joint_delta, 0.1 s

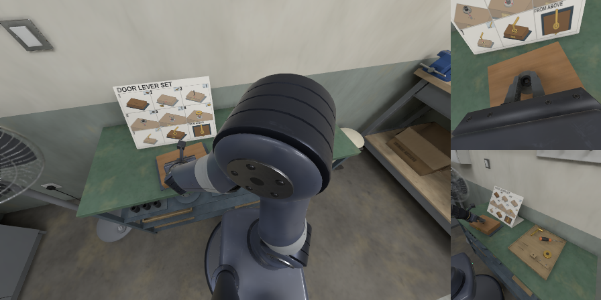R joints -68 25 116 93 -31 120, 330 359 896, 67 29 -68, 40 -92 0, 22. Torso joints 428. Camera 12 159 1442, 57 3 -82, 6 -100 0

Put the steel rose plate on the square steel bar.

R500507502485500518478
